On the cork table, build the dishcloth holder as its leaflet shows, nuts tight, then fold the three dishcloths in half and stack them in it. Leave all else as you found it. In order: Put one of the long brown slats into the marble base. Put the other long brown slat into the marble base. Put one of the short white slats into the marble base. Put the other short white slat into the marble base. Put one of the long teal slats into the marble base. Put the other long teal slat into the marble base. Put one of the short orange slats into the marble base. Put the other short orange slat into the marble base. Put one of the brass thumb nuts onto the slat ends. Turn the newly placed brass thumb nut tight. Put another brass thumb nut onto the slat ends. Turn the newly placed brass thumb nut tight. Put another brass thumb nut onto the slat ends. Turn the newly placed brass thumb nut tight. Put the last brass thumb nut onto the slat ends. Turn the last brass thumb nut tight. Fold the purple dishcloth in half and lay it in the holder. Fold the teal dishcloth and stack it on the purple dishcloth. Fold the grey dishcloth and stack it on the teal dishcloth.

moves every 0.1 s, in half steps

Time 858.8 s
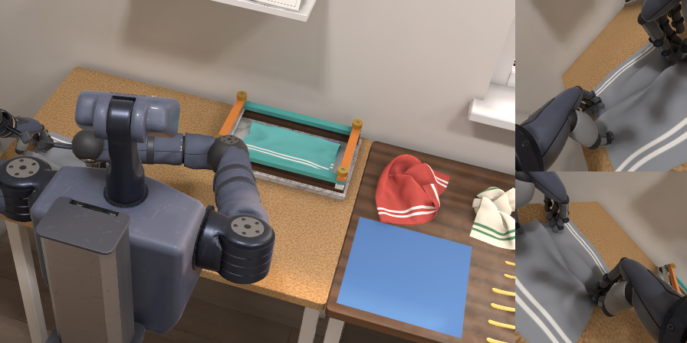C543 R427832592501600503507497600000t515531623i521544624m505542623r487547622l472549610e506785562 L384834608501600502449502414050t515486624i521421625m504421625r487420621l473419610e324769523

hold
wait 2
L500500500
L500504500
L500506500
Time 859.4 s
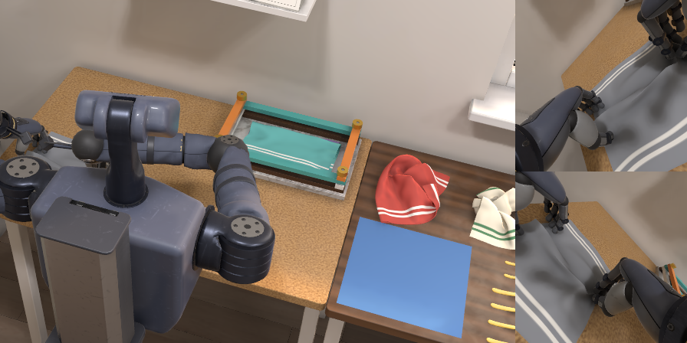C543 R427832592501600503507497600000t515531623i521544624m505542623r487547622l472549610e506785562 L384835608501600502449503414050t515486624i521421625m504421625r487420621l473419610e325769523

L500504500
L500504500
L500506500
L500508500
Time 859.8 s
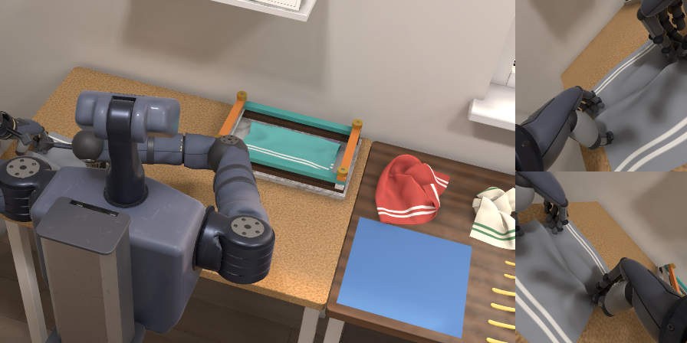C543 R427832592501600503507497600000t515531623i521544624m505542623r487547622l472549610e506785562 L384835608501600502449503414050t515486624i521421625m504421625r487420621l473419610e325769524

hold
L500508500
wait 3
Lt500494500i500505500m500505500r500505500l500503500
hold
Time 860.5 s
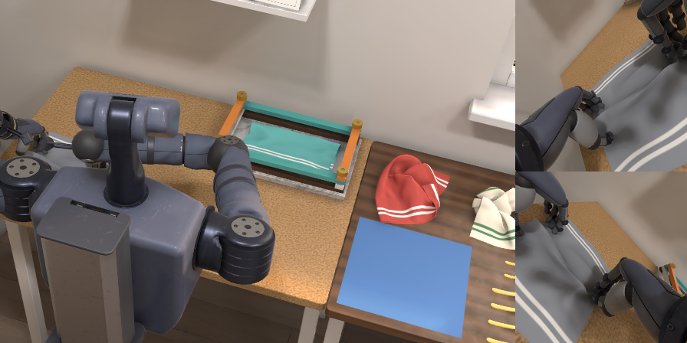C543 R427832592501600503507497600000t515531623i521544624m505542623r487547622l472549610e506785562 L384835608501600502449502414048t515486624i521423625m504423625r487423621l473420610e325769524

Li500505500r500505500l500503500
L500506500i500505500m500505500r500505500l500503500
Lt501500500i500505500r500505500l500503500
Li500505500m500505500r500505500l500503500
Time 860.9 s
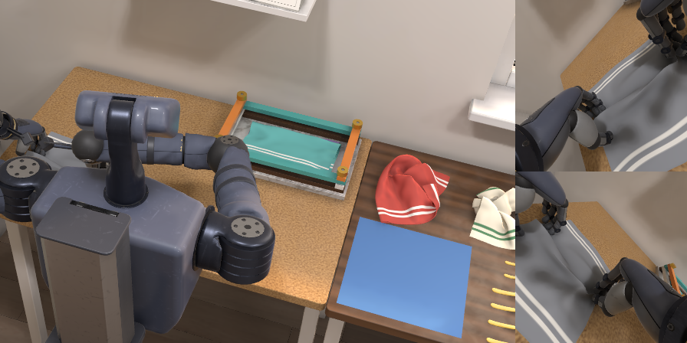C543 R427832592501600503507497600000t515531623i521544624m505542623r487547622l472549610e506785562 L384835608501600502449502414041t514485624i521429625m504429625r487429621l473424610e325769524

Li500505500m500505500r500505500l500503500
Li500505500r500505500l500503500
Li500505500m500505500r500505500l500504500
Li500505500m500505500r500505500l500504500
